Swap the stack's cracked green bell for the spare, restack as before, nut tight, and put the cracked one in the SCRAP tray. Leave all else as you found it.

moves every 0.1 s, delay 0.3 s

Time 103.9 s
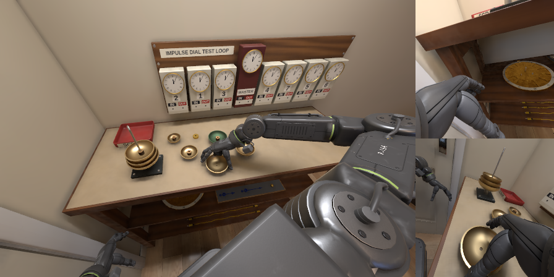C544 R511610329489595471404497529081t515482601i518596601m503599604r492532550l483532545e605555309 L434651270535590525560499420080t513510603i518411604m503411605r489410602l476412586e449620167 E467544

Rt498509504i502491504m502488502r500502506l500501505
Rt498512504i502489504m502485502
hold
Rt499502501i500499500
Rm500496499
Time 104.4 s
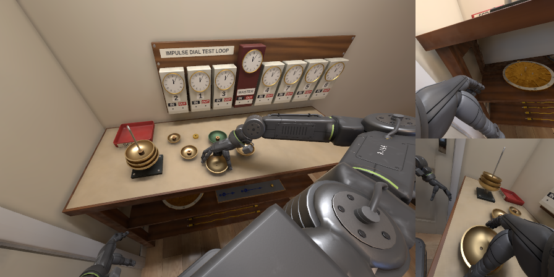C544 R511611329489595471404498529081t514486602i519591603m504593605r492532553l483532548e605555309 L434651270535590525560499420080t513510603i518411604m503411605r489410602l476412586e449620167 E467544

Rm500496499
Rt500503501i500496502m500501500
Rt500514504i500489503m500496501r500500499l500500499
Rt500525504i499484503m500490500r500500497l500500498
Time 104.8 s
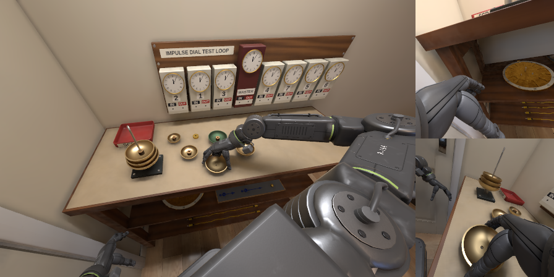C544 R511611329489595471404498529081t513488603i520590604m505584605r492534555l482533550e605555309 L434651270535590525560499420080t513510603i518411604m503411605r489410602l476412586e449620167 E467544

Rt500533504i499480504m500485500
Ri498482503l501500498
Rt501530503m500485500r500500498l501500498
Ri498481503r500500498
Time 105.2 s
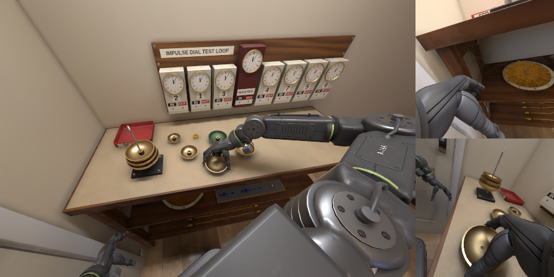C544 R511611329489595471404498529081t513491604i521587605m505583605r492534554l482533549e605555309 L434651270535590525560499420080t513510603i518411604m503411605r489410602l476412586e449620167 E467544

Rr500500498l500500498
hold
Rr499500498l500500498
hold
R500498499
R500489499t501529503r500501498l500501499
R499478499
R494462499500500500500
